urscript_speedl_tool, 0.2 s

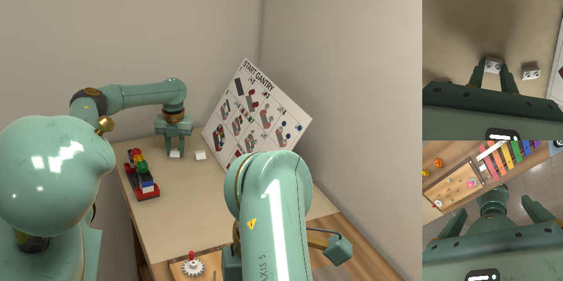R 62 503 366, 0 100 0, 10 0 -99, 110. L -106 802 1185, 1 100 0, 99 -1 -12, 30. Base. Camera 821, 1 54 84, 100 -1 0

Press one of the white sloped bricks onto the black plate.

speedl(in_tool([0.000, 0.000, 0.000, 0.00, 0.00, 0.00]), a=5) # right
rq_move(0) # right
speedl(in_tool([-0.001, -0.002, -0.063, 0.00, 0.00, 0.04]), a=5) # left
rq_move(252) # left
set_base([0.000, 0.000, 0.00])
